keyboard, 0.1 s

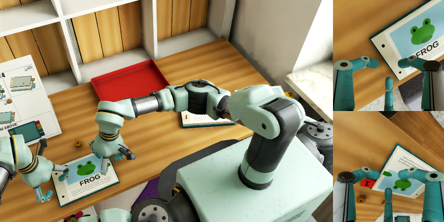R -198 947 547, -17 98 -8, -88 -19 -43, 45, tips 0 -29 133, 27 16 132, -27 15 133. L -361 949 469, 17 98 8, 88 -19 43, 45, tips 0 31 133, 27 -15 132, -27 -14 132. Base. Camera 977, 0 78 63, 100 0 0

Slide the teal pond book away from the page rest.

R> r5 s1 L> r4
